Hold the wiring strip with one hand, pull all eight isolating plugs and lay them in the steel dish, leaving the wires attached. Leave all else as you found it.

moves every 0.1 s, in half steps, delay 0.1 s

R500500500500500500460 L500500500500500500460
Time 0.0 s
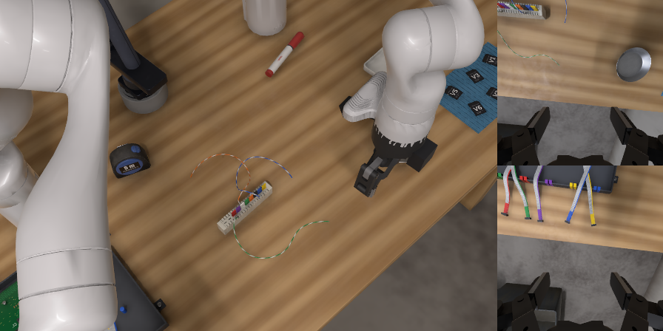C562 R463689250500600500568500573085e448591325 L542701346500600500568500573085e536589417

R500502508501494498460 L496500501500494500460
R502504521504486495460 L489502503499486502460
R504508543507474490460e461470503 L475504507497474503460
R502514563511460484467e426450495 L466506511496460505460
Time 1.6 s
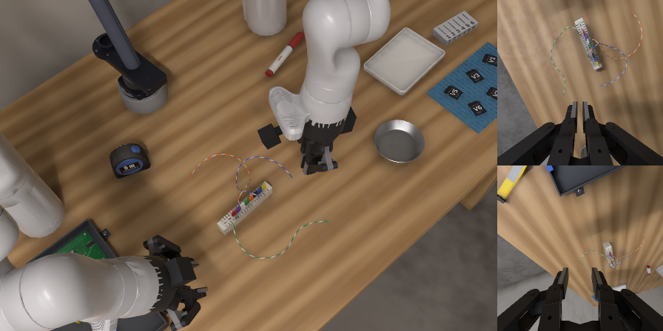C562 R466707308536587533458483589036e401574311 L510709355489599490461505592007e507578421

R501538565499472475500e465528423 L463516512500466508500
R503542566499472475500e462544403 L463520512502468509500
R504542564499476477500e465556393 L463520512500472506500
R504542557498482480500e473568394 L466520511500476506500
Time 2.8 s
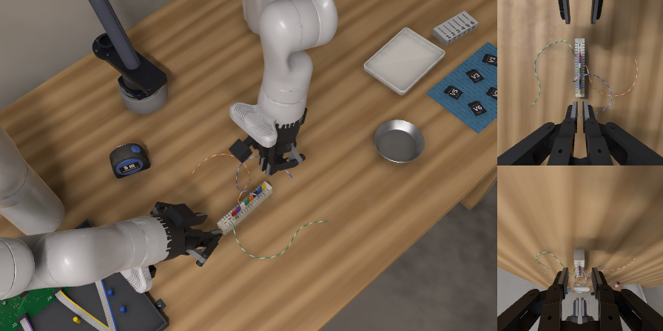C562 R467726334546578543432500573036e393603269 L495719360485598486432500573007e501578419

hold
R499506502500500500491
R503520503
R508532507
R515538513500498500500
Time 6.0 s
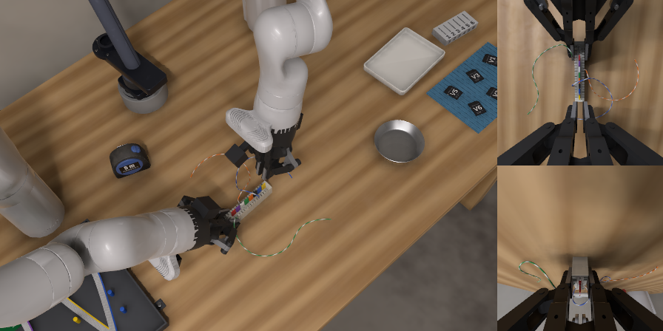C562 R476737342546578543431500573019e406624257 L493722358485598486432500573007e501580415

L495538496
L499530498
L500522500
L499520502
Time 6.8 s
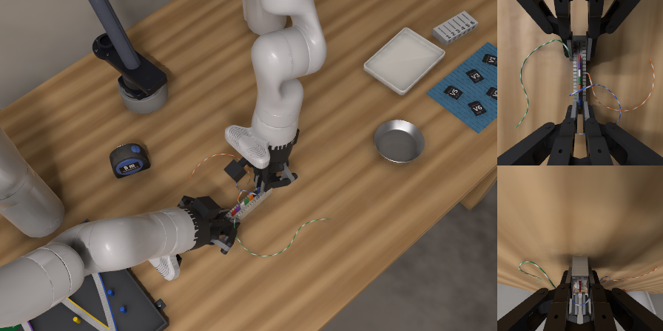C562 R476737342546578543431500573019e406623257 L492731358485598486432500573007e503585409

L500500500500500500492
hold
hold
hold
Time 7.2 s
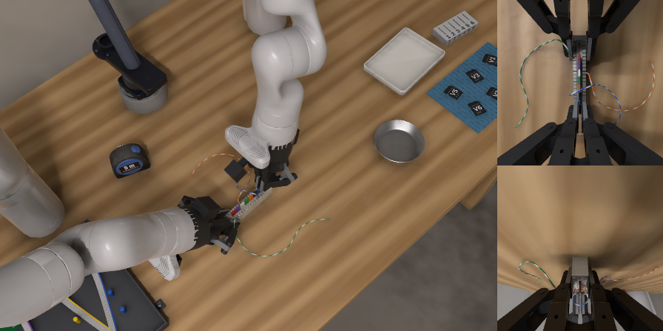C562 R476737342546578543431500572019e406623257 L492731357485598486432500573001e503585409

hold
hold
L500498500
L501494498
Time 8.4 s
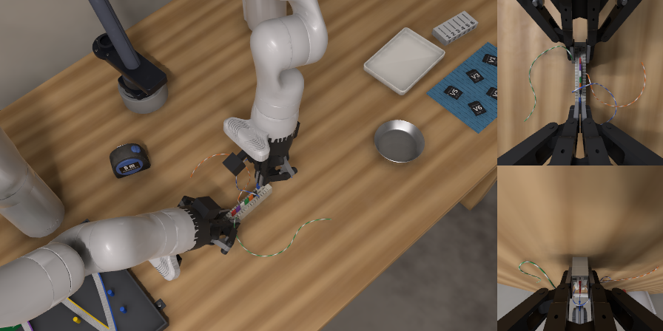C562 R476737342546578543431500573019e406623257 L492724357485598485432501573001e501581414

L499492502
hold
hold
hold
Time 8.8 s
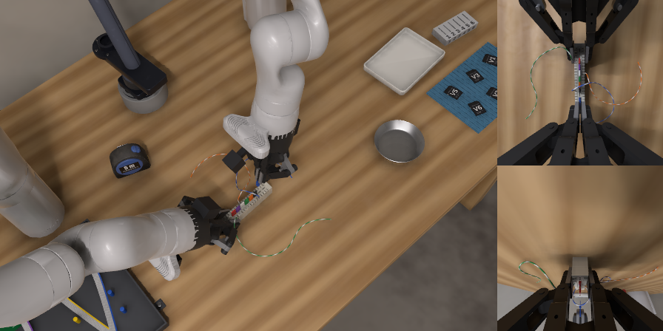C562 R476737342546578543431500573019e406623257 L492723357485598486432500573001e501581415

L504486501
R499518498 L511472505
L530472511
L552488522e519490520
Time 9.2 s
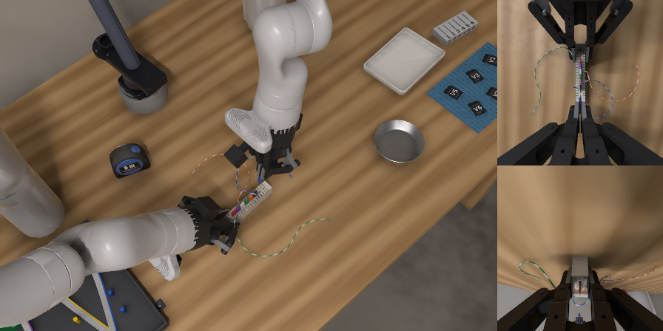C562 R476737342546578543431500573019e406623257 L495719359485598486432500573001e502578419

L574498531
L590502535
L596506541
L597506539500498500500
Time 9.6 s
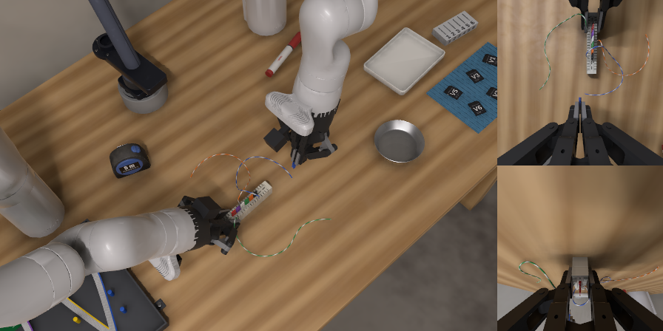C562 R476737342546578543431500573019e406623257 L514719366484598485432500573001e512577423

L599506540
L600506543
L599506540
L599508540e545510509
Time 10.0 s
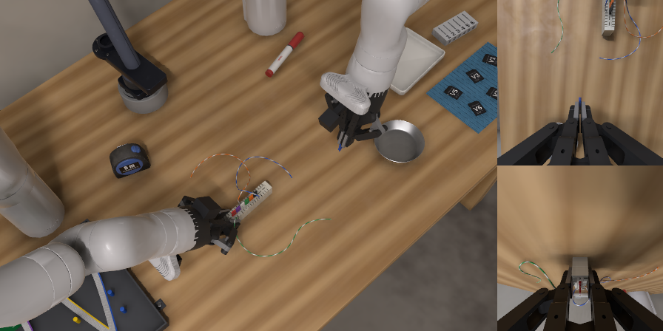C562 R476737342546578543431500573019e406623257 L536720375485598485431500573001e524578428

L597510539
L593514538
L576524531
L556532523
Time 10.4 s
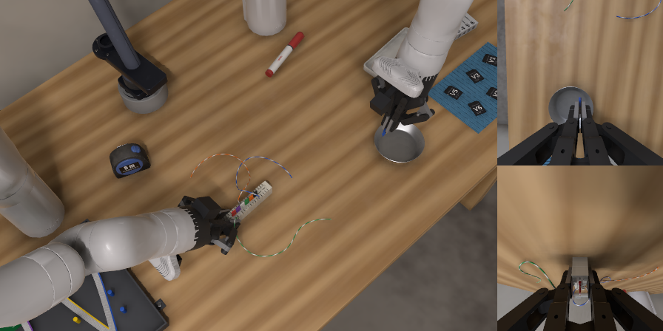C562 R476737342546578543431500573019e406623257 L556723383484598485431500573001e535582429

L535530515
L522520509501498498500
L511510503
hold
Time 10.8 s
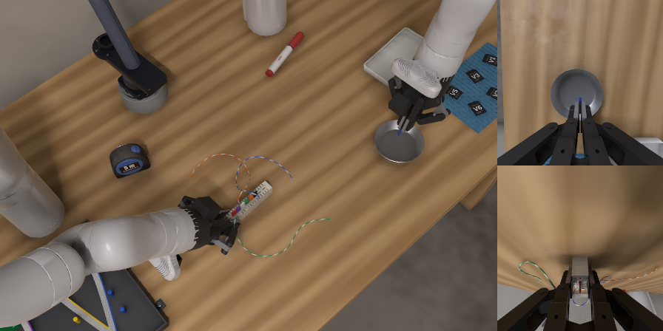C562 R476737342546578543431500573019e406623257 L561728386485598486431500572001e540585429

hold
hold
hold
L501512498
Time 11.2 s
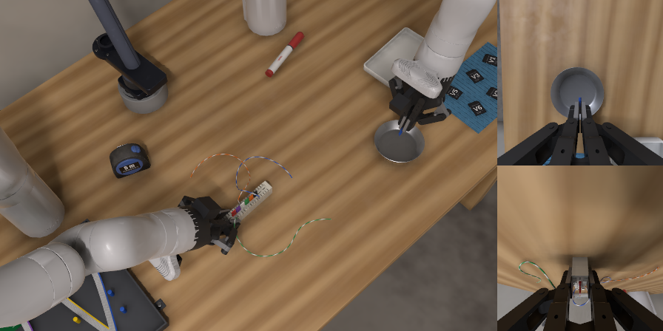C562 R476737342546578543431500573019e406623257 L561728386485598486431500572001e541585428

L500524500
L499526502
L500518500500500500510
L498510499500500500503
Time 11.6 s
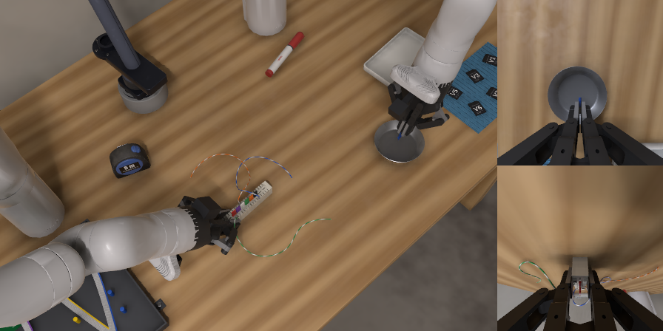C562 R476737342546578543431500573019e406623257 L562732386485598486431500572001e543587427

hold
hold
hold
hold
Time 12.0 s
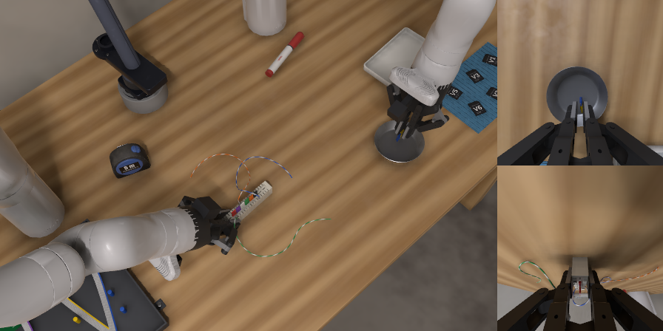C562 R476737342546578543431500573019e406623257 L561733386485598486431500572008e544588426

hold
hold
R499522498 L494502507
R499524498 L487498515
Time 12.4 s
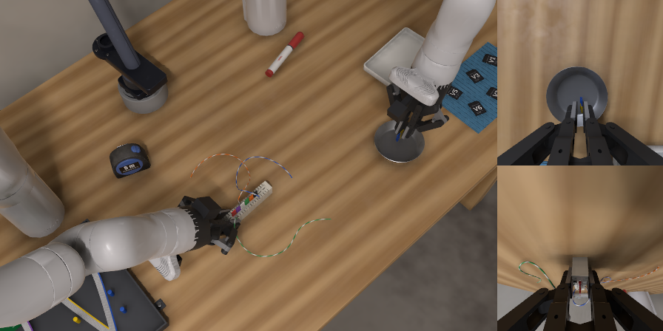C562 R476737342546578543431500573019e406624257 L561733386485598486431500572008e544588427

L485484516
L486468511
R499524498496502505500 L477466506
L466468496
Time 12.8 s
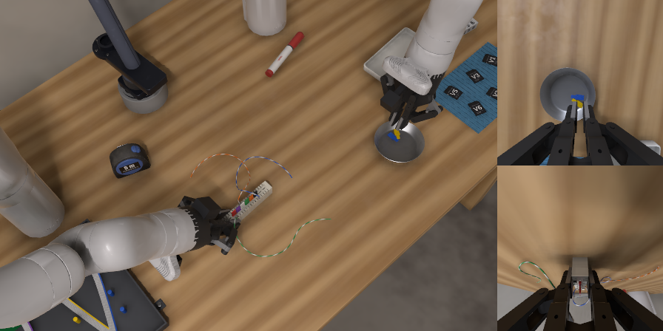C562 R476737342546578543431500573019e406624257 L557728389485598485431500572008e539583431

L444476479
L425486465
L411490457e442488476
L407488453
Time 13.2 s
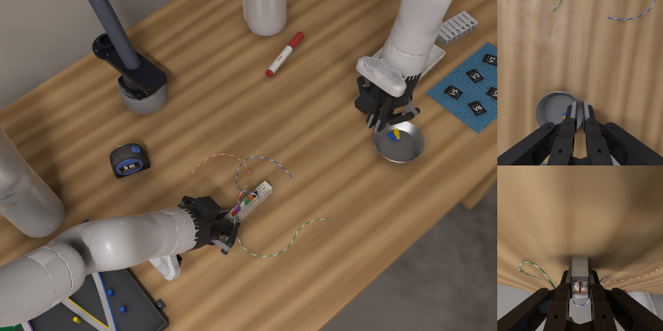C562 R476737342546578543431500573019e406623257 L541724382485598486431500572008e528579428

L404486450
L406488453
L406488453
L406488453
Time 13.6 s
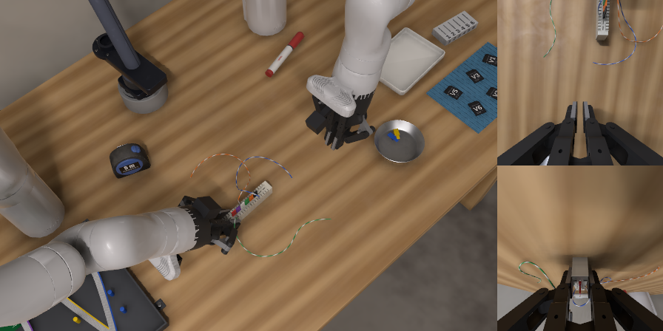C562 R476737342545578543431500573019e407623258 L520721371485598486431500572008e515578424

L406486453
L407488453
L416490458e447502482
L427494466
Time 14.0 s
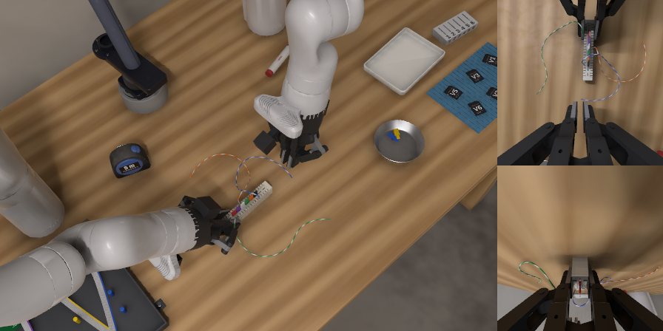C562 R476737342546578543431500573019e407623257 L500718361485598486431500572008e503578420

L448510472
L466528481
L484540491
L494544498
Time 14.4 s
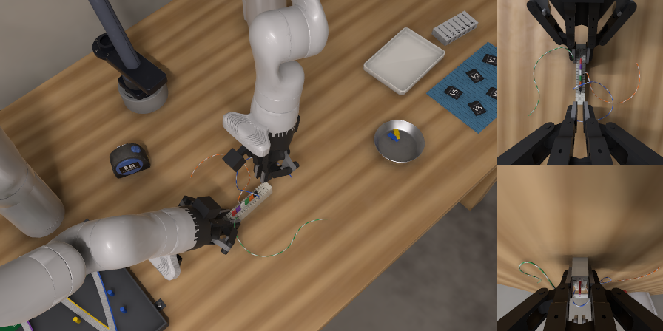C562 R476737342546578542431500573019e407624257 L491723357485598486431500572008e499581414

L501544502
L501534498
L493520494
L489510488
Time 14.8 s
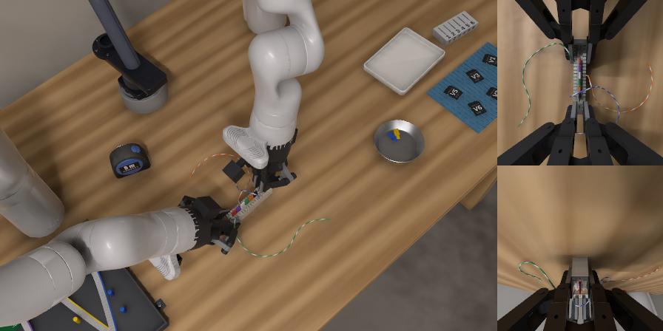C562 R476737342546578542431500573019e407624257 L491730356485598486431500572008e501585409

L484504485
L485502487
L492500491
hold
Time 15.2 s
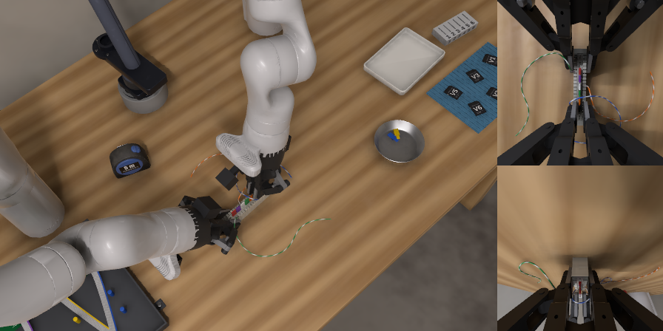C562 R476737342546578542431500573019e407624257 L488731354485598486431500572008e499586407

hold
hold
L500500500500500500492
hold
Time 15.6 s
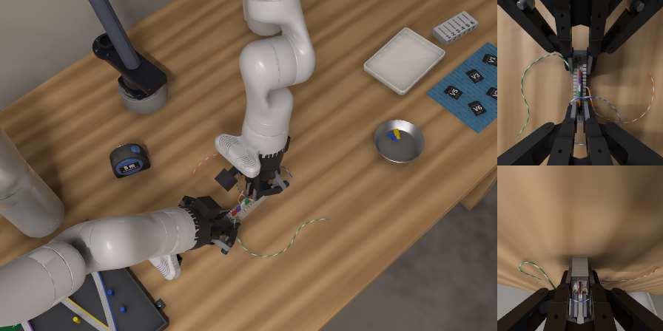C562 R476737342546578542431500573019e407624257 L488731354485598486431500572008e499586407

hold
hold
hold
hold
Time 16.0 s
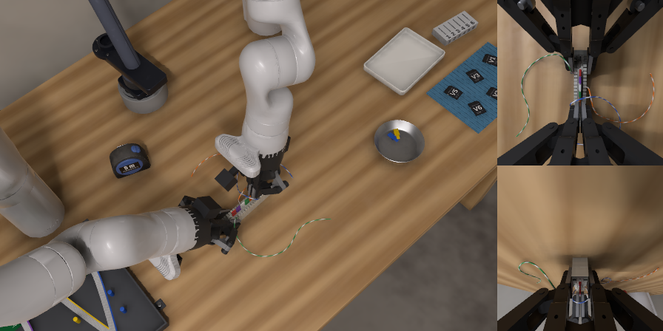C562 R476737342546578542431500573019e407624257 L488731354485598486431500572001e499586407

L500496500
L501492498
L501486498
L501480496498500501500
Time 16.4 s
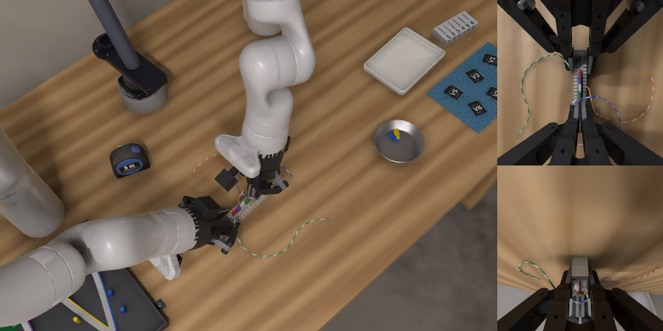C562 R476737342545578543431500573019e407623257 L488731354485598486431500572001e498586407

L501474496
L501474496
L499484502
L499484502
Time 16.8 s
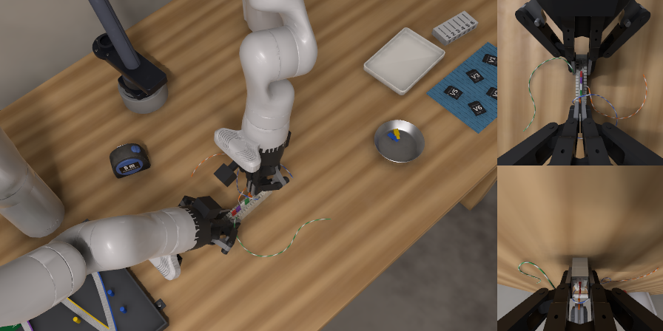C562 R476737342545578543431500573019e407623258 L488725353485598485431501572001e499583411

L499486502502500501500
L499490504
L501494502
hold
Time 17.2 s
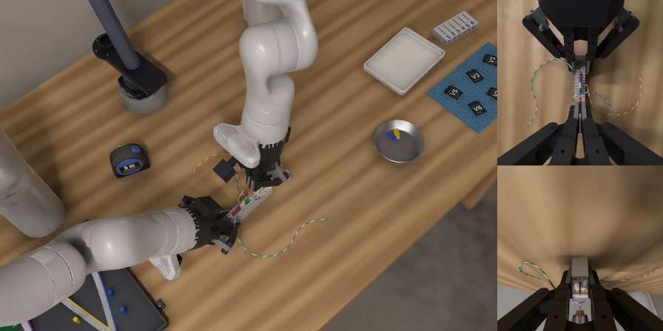C562 R476737342545578543431500573019e407623257 L488723354485598485431500572001e498582413

hold
hold
L507488506
L519476514
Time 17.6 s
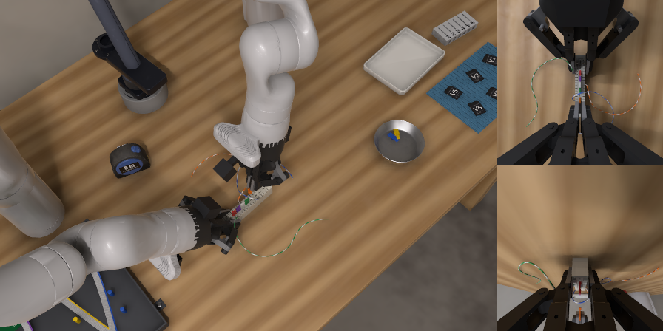C562 R476737342545578542431500573019e407624257 L488723354485598486431500572001e498582413

L540474520e510484530
L557484527e520488525
L576494531e542492521
L590502535
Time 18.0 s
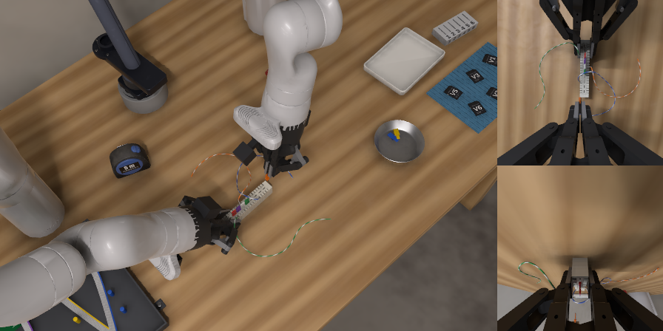C562 R476737342546578543431500573019e407624257 L501718360485598485431500572001e503578420

L597506538
L597506539
L597508539502500499500
L595508537
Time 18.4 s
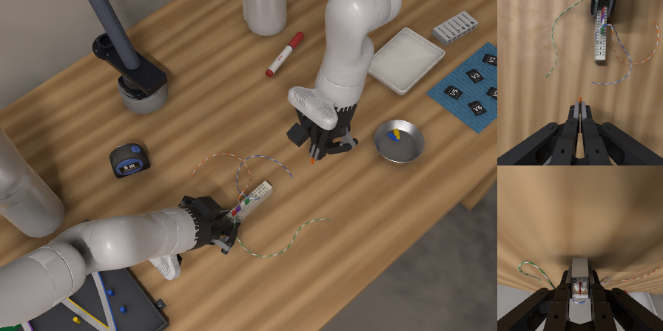C562 R476737342546578543431500573019e407624257 L523719369485598486431500572001e516578424

L596506535
L597506538500502500500
L593510536e550512509
L588516533e549516504
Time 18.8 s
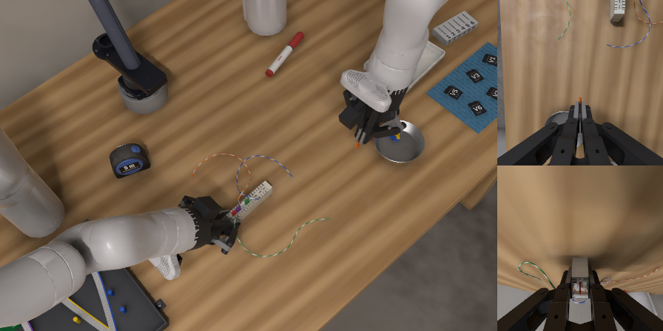C562 R476737342546578543432500573019e407624257 L544721377485598486432500573001e528580427

L571526528e548520500
L556532521e543520496
L533528514
L520520508
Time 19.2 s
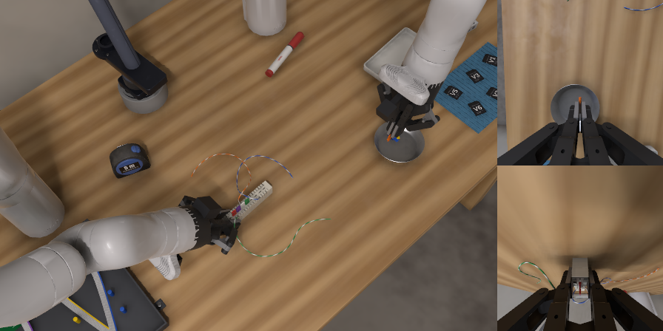C562 R476737342546578542432500573019e407624257 L557727382484598486432500573001e537584426

L510510503
hold
hold
hold
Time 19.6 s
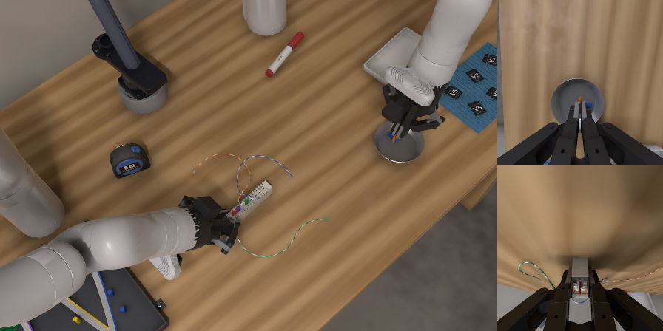C562 R476737342546578542431500573019e407624257 L558728382485598486431500573001e539585426

hold
L500512500
L502524501
L499526502
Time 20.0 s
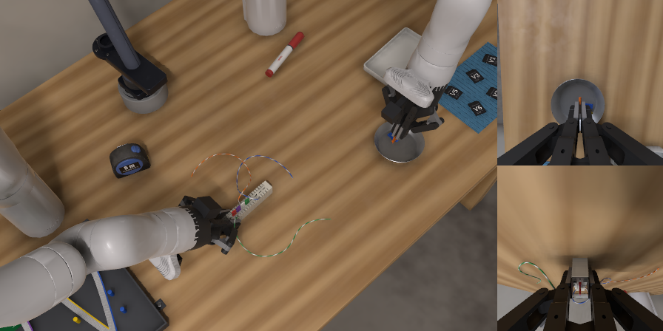C562 R476737342546578542431500573019e407624257 L558731382485598486432500573001e540587425

L500518500498500499510
L500510500500500500503
hold
hold
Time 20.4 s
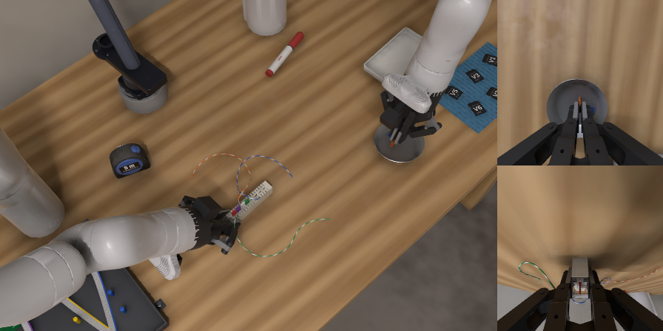C562 R476737342546578542431500573019e407624257 L558733382485598486432500573014e542588424

hold
hold
hold
hold
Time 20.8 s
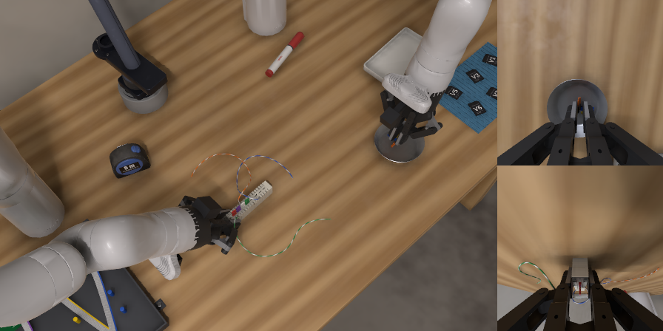C562 R476737342546578542431500573019e407624257 L558733382485598486432500573008e542588424

L494502507
L488500513
L487486517
L488470513
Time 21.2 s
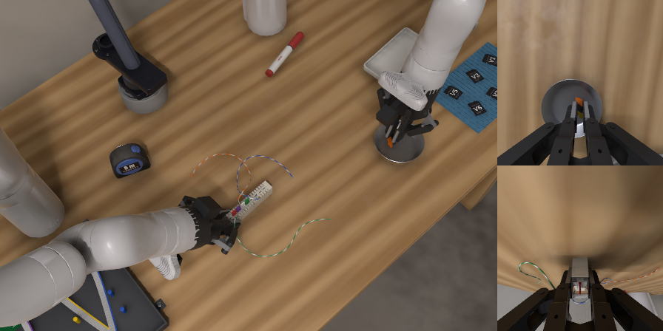C562 R476737342546578542431500573019e407624257 L556732385485598486432500573008e540586426

L479466506
L467468498
L451476481499500502500
L434486468
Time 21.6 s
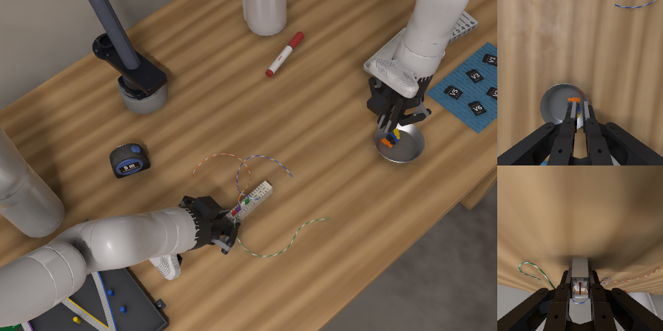C562 R476737342545578542431500573019e407624257 L549725384484598485431500573008e533581429

L421492457497500503500e457490483
L414490453
L410490452497500503500
L409488450
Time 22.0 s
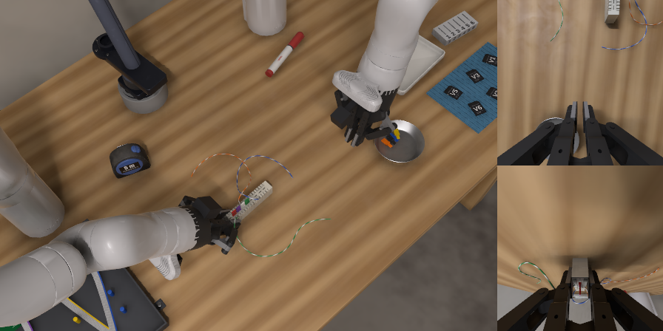C562 R476737342546578543432500573019e407624257 L532723375483597484431500573008e526580426

L412490453497500503500
L410488452
L412490453497500503500
L409488450
